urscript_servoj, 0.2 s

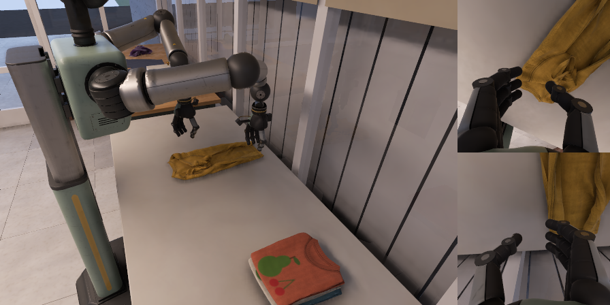R joints 103 30 -117 85 -72 13 64, 592 -215 121, 0 -1 -100, 17 99 -1, 39, tips 0 -29 145, 23 28 147, 0 28 147, -23 28 147. L joints 107 10 -109 121 -68 6 -44, 372 5 132, 0 1 -100, 45 -89 -1, 40, tips 0 30 145, 23 -28 147, 0 -28 147, -23 -28 147. Torso joints 740. Base. Camera -53 -1024 754, 44 71 -55, 85 -53 1
servoj([1.8040, 0.5307, -2.0357, 1.4898, -1.2495, 0.2216, 1.1185]) # right
rq_move(175) # right
set_thumb([0.000, -0.029, 0.145]) # right
set_index([0.023, 0.028, 0.147]) # right
set_middle([0.000, 0.028, 0.147]) # right
set_ring([-0.023, 0.028, 0.147]) # right
servoj([1.8640, 0.1742, -1.9032, 2.1134, -1.1911, 0.1053, -0.7652]) # left
rq_move(174) # left
set_thumb([0.000, 0.030, 0.145]) # left
set_index([0.023, -0.028, 0.147]) # left
set_middle([0.000, -0.028, 0.147]) # left
set_ring([-0.023, -0.028, 0.147]) # left
set_torso([0.740])
set_base([0.000, 0.000, 0.0000])

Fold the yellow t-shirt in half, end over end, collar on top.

servoj([1.8039, 0.5286, -2.0350, 1.4894, -1.2495, 0.2219, 1.1196]) # right
set_thumb([0.000, -0.030, 0.145]) # right
servoj([1.8642, 0.1768, -1.9041, 2.1150, -1.1908, 0.1045, -0.7656]) # left
set_base([-0.002, -0.009, -0.0856])
